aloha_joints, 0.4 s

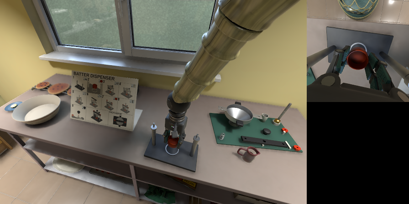R joints 146 -13 30 119 -15 -26 54, 553 80 100, 0 0 -100, 14 99 0, 53. Torso joints 603. Base. Camera 130 29 663, 73 26 -63, 34 -94 0
[2.546, -0.235, 0.519, 2.079, -0.269, -0.452, 0.943, 0.47, 0.603, 0.000, 0.000, 0.000]

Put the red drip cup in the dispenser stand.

[2.473, -0.245, 0.516, 2.066, -0.396, -0.418, 1.061, 0.45, 0.603, 0.000, 0.000, 0.000]
